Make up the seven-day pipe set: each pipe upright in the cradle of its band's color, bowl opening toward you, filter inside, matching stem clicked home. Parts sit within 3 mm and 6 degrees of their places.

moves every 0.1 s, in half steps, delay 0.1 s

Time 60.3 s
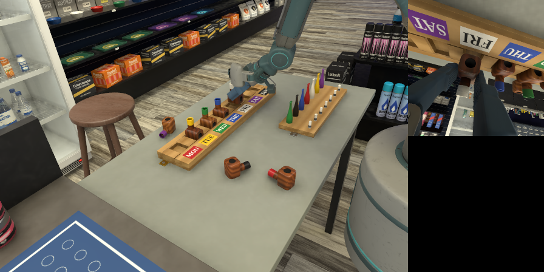C533 R507617496442570540441498419037e568487433

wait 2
R501498499
hold
R500498500
R492500506
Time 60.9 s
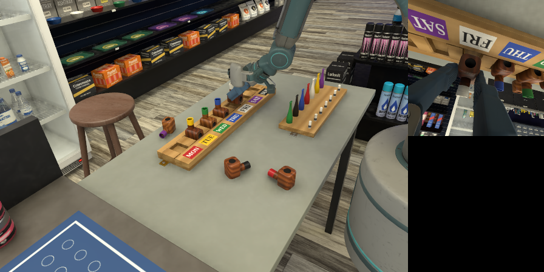C533 R507617496442570540441498419037e568487433

R485504510
R489512506
R497516500501500499500
R500518497
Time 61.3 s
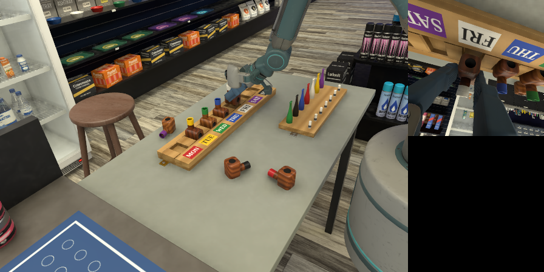C533 R505619498442571540441498419037e566489434

R500518497500500500500
R501518499
R501514499500500500511
R500506497
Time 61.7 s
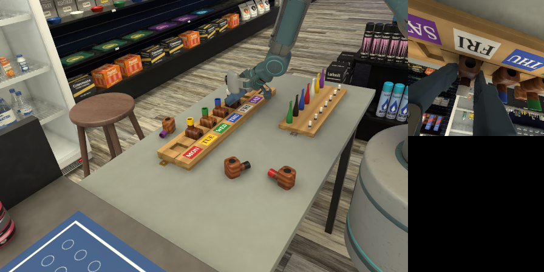C533 R505624498442571540441498419037e565493436

R500500494
R500498494
hold
hold
